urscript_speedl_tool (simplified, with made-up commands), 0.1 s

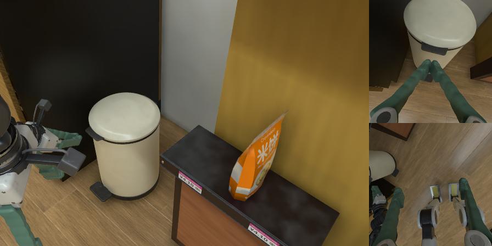R -199 481 282, 8 99 11, 8 10 -99, 124. L -299 764 701, 45 67 59, 80 0 -61, 0. Camera 1142, 4 69 72, 100 -6 0

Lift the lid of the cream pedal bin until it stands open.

right: speedl(in_tool([-0.002, 0.014, 0.095, 0.00, 0.00, 0.00]), a=5)
right: rq_move(0)
left: speedl(in_tool([-0.071, 0.005, 0.069, 0.00, 0.00, 0.00]), a=5)
left: rq_move(255)
